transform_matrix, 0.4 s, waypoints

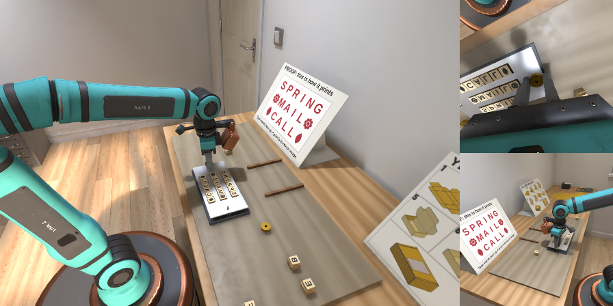R 400 197 879, 0 0 -100, -8 100 0, 26. Camera 424 -503 1419, 6 81 -58, 100 -9 -2
matrix: -0.997 -0.080 0.003 0.400 -0.080 0.997 0.003 0.197 -0.003 0.002 -1.000 0.879; gripper: 0.026

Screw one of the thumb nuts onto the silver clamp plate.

matrix: -0.508 0.861 0.002 0.399 0.861 0.508 -0.002 0.197 -0.003 0.001 -1.000 0.879; gripper: 0.015
